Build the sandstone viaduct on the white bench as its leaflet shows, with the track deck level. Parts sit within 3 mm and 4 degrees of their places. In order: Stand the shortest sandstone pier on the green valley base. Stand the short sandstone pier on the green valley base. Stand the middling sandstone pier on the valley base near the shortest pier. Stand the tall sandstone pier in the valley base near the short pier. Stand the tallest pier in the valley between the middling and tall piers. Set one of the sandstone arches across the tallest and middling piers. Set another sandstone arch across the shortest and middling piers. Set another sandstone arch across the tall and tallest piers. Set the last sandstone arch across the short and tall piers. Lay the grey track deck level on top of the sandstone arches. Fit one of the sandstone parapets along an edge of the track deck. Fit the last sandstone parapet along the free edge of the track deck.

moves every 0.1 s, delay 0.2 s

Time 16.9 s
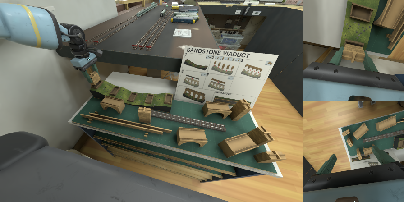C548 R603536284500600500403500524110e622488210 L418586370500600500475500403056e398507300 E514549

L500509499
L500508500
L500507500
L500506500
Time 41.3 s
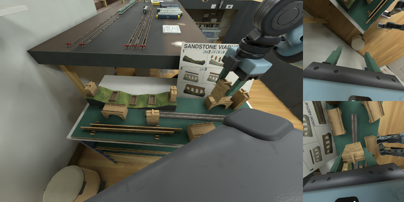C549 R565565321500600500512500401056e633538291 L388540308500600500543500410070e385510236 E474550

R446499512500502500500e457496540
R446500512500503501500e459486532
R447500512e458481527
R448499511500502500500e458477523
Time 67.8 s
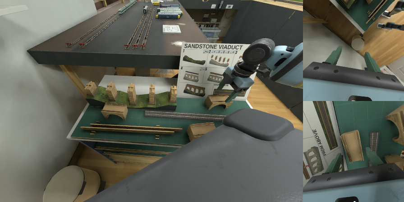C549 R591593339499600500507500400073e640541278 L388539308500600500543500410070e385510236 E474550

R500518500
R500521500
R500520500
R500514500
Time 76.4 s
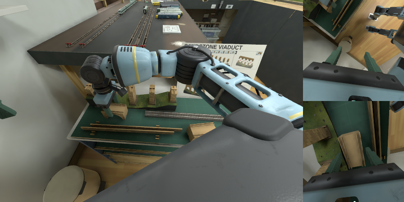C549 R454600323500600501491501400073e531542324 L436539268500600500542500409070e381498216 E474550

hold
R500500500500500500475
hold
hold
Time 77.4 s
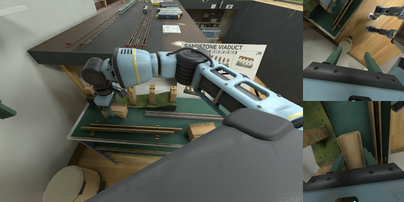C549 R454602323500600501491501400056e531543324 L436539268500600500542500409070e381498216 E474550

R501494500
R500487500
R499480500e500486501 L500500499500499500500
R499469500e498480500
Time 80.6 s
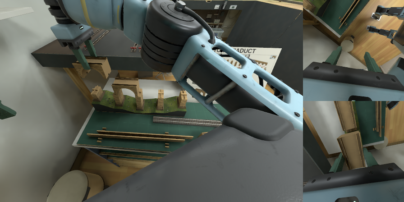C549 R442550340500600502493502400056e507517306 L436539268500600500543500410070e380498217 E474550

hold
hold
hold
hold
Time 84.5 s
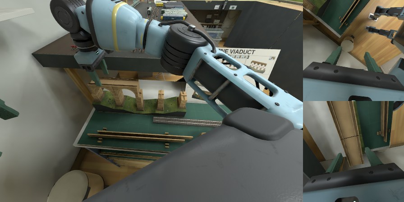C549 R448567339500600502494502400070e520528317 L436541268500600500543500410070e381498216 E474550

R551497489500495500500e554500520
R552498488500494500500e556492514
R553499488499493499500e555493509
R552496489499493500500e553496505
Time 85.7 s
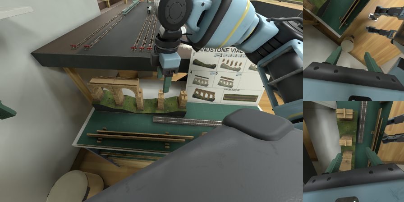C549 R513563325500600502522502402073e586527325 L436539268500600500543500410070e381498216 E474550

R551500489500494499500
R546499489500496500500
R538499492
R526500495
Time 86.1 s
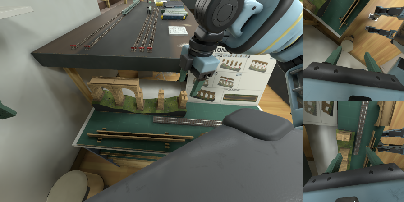C549 R535563320500600501531501405073e607531316 L436539268500600500543500410070e381498216 E474550

R511500498
hold
R499500500
hold
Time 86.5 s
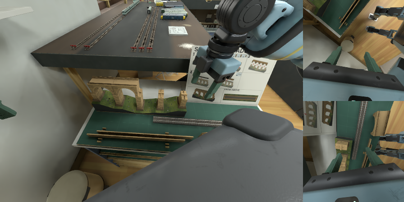C549 R544563318500600501531501405073e618533309 L436539268500600500543500410070e381498216 E474550

B497501496
B488505483
B476512465
B467517449
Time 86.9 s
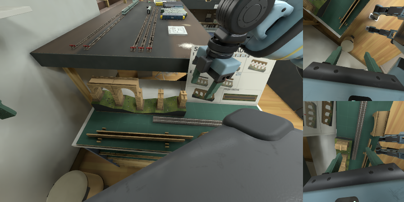C550 R544563318500600501531501405073e618533308 L436539268500600500543500410070e381498216 E474550

B463520443
B465518447
B472514459
B485507477
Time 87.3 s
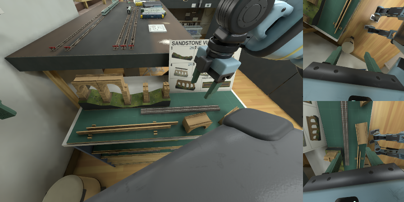C549 R544563318500600501531501405073e617533309 L436539268500600500543500410070e381498217 E474550

hold
hold
hold
hold
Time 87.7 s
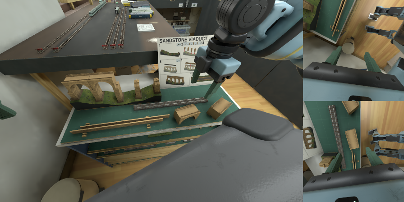C549 R544563318500600501531501405073e618533309 L436539268500600500543500410070e381498216 E474550

hold
hold
hold
hold
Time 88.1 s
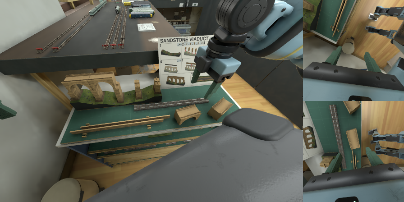C549 R544563318500600501531501405073e617533309 L436539268500600500543500410070e381498216 E474550

hold
R500502500
R499511500
R499522500
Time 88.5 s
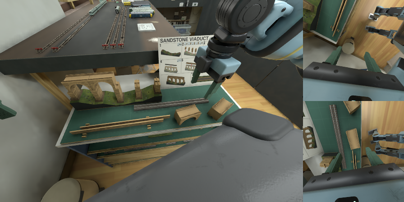C549 R544563318500600501531501405073e617533309 L436539268500600500543500410070e381498216 E474550

R499533500
R499541500
R500545500
R500544500
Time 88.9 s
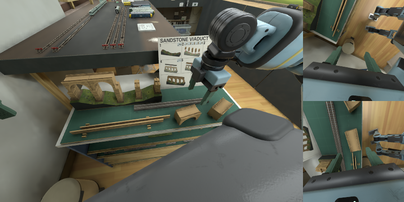C549 R544574318500600501531501405073e619536308 L436539268500600500543500410070e381498216 E474550

R500536500
R500526500
R501514500
hold
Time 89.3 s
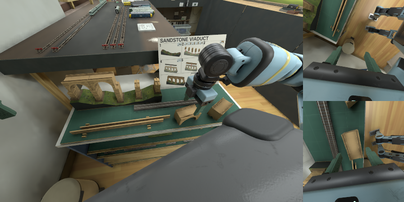C549 R544591318500600501531501405073e620542307 L436539268500600500543500410070e381498216 E474550

hold
hold
hold
R500509500501499500500
R500519500
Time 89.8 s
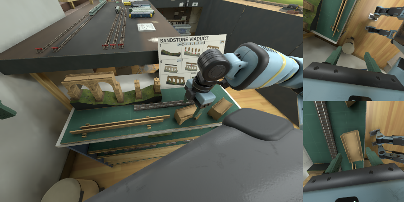C549 R544593318500600501531501405073e621543306 L436539268500600500543500410070e381498216 E474550

R500523499
R500520500e500502500
R499514500
R499507500
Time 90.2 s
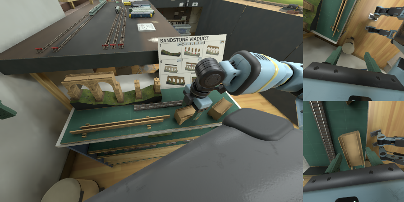C549 R544601318500600501532501405073e621545306 L436539268500600500543500410070e381498216 E474550

R500503500
hold
hold
R500500500500500500475
hold
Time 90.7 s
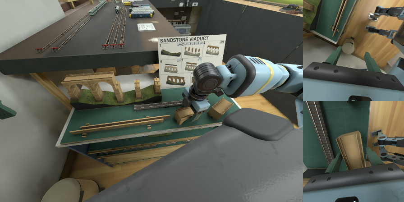C549 R544604318500600502532502405073e621545306 L436539268500600500543500410070e381498216 E474550

hold
hold
hold
R500496500
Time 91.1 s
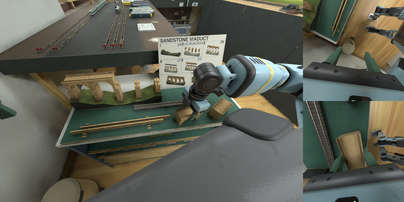C549 R544604318500600502532502405056e621545306 L436539268500600500543500410070e381498216 E474550

R500490500
R500480500
R500470500
R500458500500501500500
R497450501499502500500
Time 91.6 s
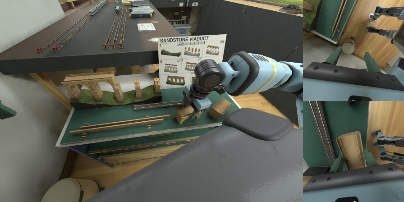C549 R544599318500600502532502405056e621544306 L436539268500600500543500410070e381498216 E474550

R489448504499503500500
R480452509500503500500e476482520
R468463515500503500500
R459474519500503500500
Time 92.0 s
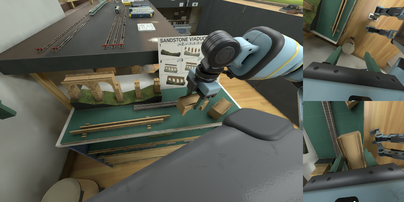C549 R542580319499600501530501405056e618539309 L436539268500600500543500410070e381498216 E474550

R452486522500503500500
R450495523501503500500
R450500523501503500500
R449500523501503500500e450495516
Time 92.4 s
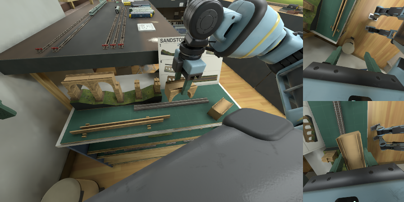C549 R528568325500600501526501403056e600533320 L436539268500600500543500410070e381498216 E474550

R449500523500504501500e451495512
R450501523500504501500e452494508
R450501524501503500500
R449502524501503500500
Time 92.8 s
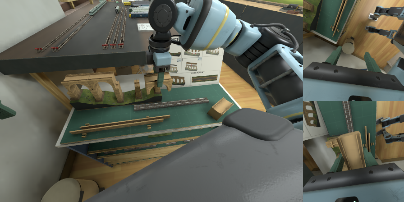C549 R504567336500600501520501402056e579531328 L436539268500600500543500410070e381498216 E474550

R449503524
R452504523501502501500
R461507519
R473510513
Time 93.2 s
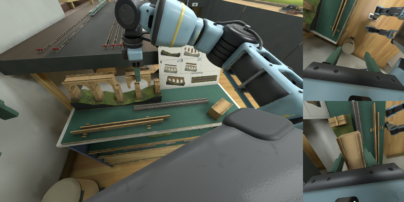C549 R485568345501600501516501401056e556530329 L436540268500600500543500410070e381498216 E474550

R486507508
hold
hold
hold
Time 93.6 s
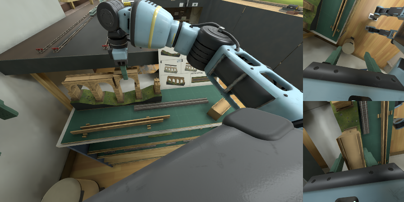C549 R470571352500600501515501401056e542531327 L436540268500600500543500410070e381498216 E474550

R498501500
R495502500
R495502500
R496503500
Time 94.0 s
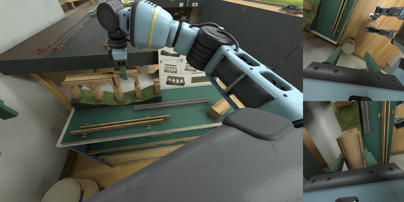C549 R469571352500600502515502401056e541531327 L436540268500600500543500410070e381498216 E474550

R497504499
R499505499
R500505500
R500505500
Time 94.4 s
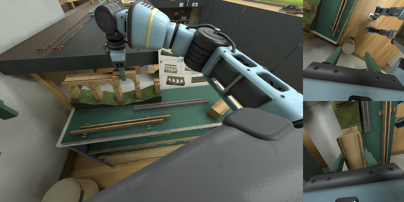C549 R467573352500600502515502401056e539532326 L436540268500600500543500410070e381498216 E474550

R500504500
R500503500
R500502500
hold
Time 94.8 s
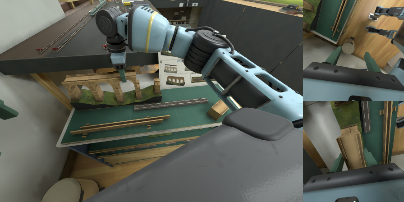C549 R467575352500600502515502401056e540533326 L436540268500600500543500410070e381498216 E474550

hold
R500500500500500500514
hold
hold
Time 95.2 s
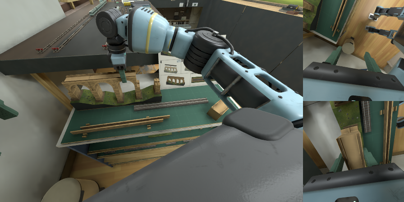C549 R467576352500600502515502401056e540534326 L436540268500600500543500410070e381498216 E474550

hold
R500497500
R500490500
R503480499
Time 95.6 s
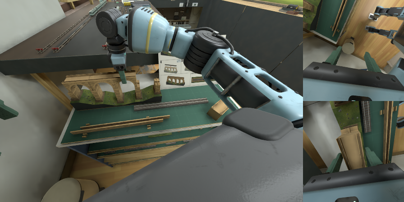C549 R467576352500600502515502401070e540534326 L436540268500600500543500410070e381498216 E474550

R511471497e508482501
R525473495500499500500
R541486492500497500500
R551499490500496500503
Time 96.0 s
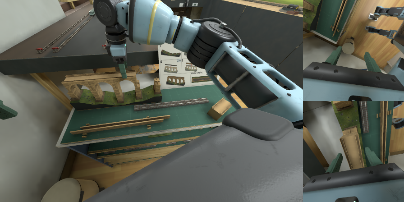C549 R470566351500600502515502401070e541528326 L436540268500600500543500410070e381497216 E474550

R554509490500494500500
R554512489499493500500e557509501
R553513489499493499500
R553513489499493499500
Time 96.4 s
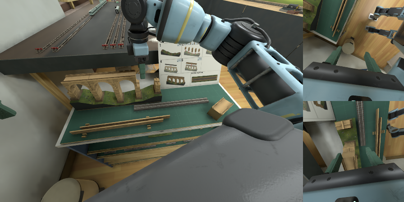C549 R489565347500600503521503402073e562529329 L436539268500600500543500410070e381498216 E474550

R553514489499492500500
R552514489499492500500
R552514489500493499500
R552512489500493499500
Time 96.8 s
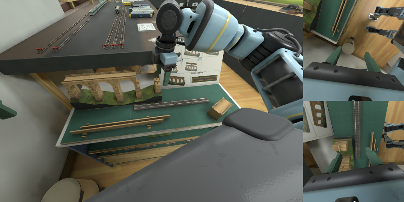C549 R514571342499600502533502406073e586534326 L436540268500600500543500410070e381498216 E474550

R553512489499493500500e549505473
R553513490499493500500e548504469
R552513490500493500500e546505465
R552512489500493500500e542504462
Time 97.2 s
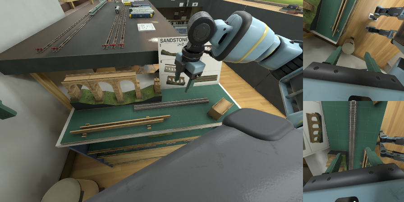C549 R534576338499600502542502409073e608537316 L436540268500600500543500410070e381498216 E474550

R552512489500493500500
R552513489500493499500
R552513490500493499500
R552514490499494500500
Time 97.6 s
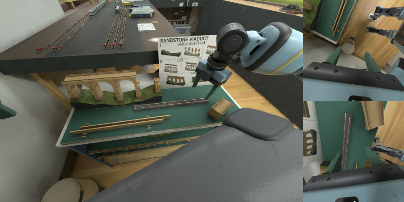C549 R557582334499600502551502414073e627539300 L436539268500600500543500410070e381498216 E474550

R552515490499495500500
R545516491500496500500
R533517493
R519514496
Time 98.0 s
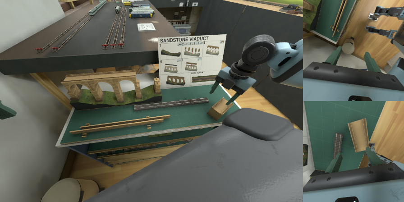C549 R582588329499600501560501420073e639539279 L436539268500600500543500410070e381498216 E474550

R508507499
hold
hold
hold
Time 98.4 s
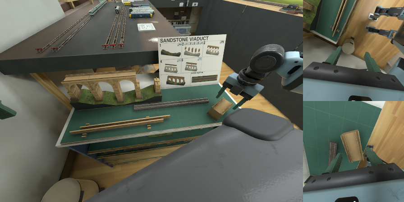C549 R589593327499600501561501420073e643538270 L436539268500600500543500410070e381498216 E474550

R500500500
R500502500
R500510500e499504502
R500518500
R500522500
R500521499
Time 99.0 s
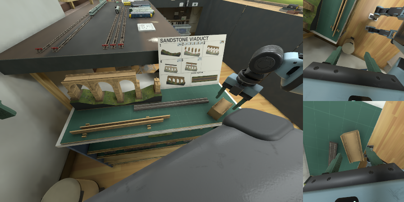C549 R589595327499600501560501420073e643539270 L436539268500600500543500410070e381498216 E474550

R500514500
R500508500
hold
hold
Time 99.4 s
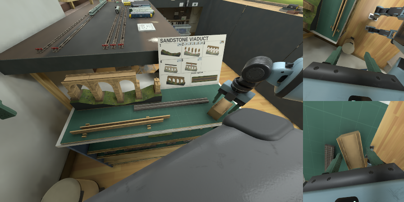C549 R589603327499600501560501420073e643539270 L436540268500600500543500410070e381498216 E474550

R500500500500500499475
hold
hold
hold
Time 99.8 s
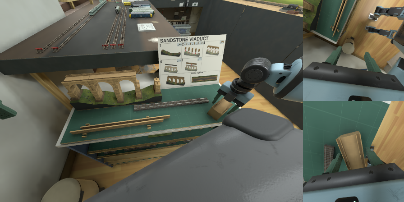C549 R589604327499600501560501420065e642539271 L436540268500600500543500410070e381498216 E474550

hold
R500496500
R500491500
R500482500
R500474500
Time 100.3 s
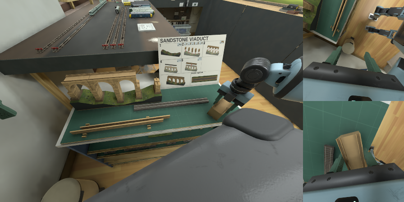C549 R589604327500600501560501420056e642539271 L436540268500600500543500410070e381498216 E474550

R500463500500502500500
R498454500500503501500
R493450502500505500500e496504513
R485452505500506500500
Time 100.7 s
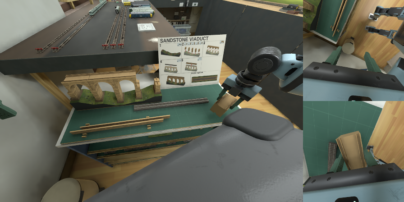C549 R589593327500600501560501420056e643538270 L436540268500600500543500410070e381498216 E474550

R473460509499507500500
R462470512499508500500
R455482514500508500500
R451491515500507500500
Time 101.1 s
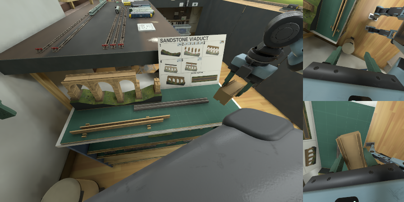C549 R583573329499600501552501415056e639539279 L436539268500600500543500410070e381498216 E474550

R450497515500507500500
R450499516500507500500
R450500516500507500500
R450500515500507500500e461497535
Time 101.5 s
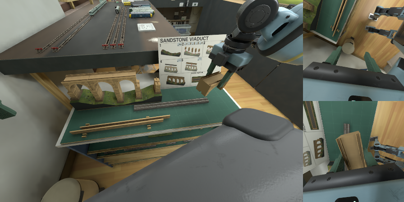C549 R562567335500600501542501409056e627537299 L436539268500600500543500410070e381498216 E474550

R450500515501508500500e459494531
R450500515501508500500e458496528
R450500515500507501500e456496525
R450501516500507500500
